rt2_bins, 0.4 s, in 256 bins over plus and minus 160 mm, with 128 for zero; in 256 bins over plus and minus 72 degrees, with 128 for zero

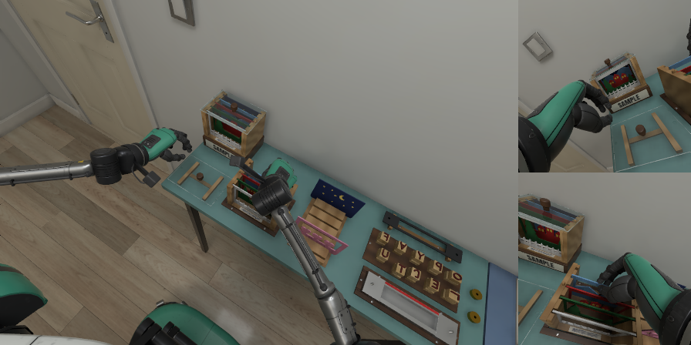R 598 45 120, 13 32 -94, 99 -9 11, 0, tips 15 40 124, 23 52 126, 5 53 125, -10 43 56, -22 41 51. L 531 287 128, 46 -13 -88, -89 -7 -45, 10, tips 15 -34 124, 24 -59 125, 6 -59 125, -10 -40 66, -21 -39 60. Base. Camera 243 -86 726, 50 22 -84, 52 -85 9

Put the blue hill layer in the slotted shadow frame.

0 128 128 123 128 128 128 255 128 128 128 128 128 128 128 128 128 128 128 128 128 128 128 128 128 128 128 128 128 229 128 128 128 128 128 128 128 128 128 128 128 128 128 128 128 128 128 128
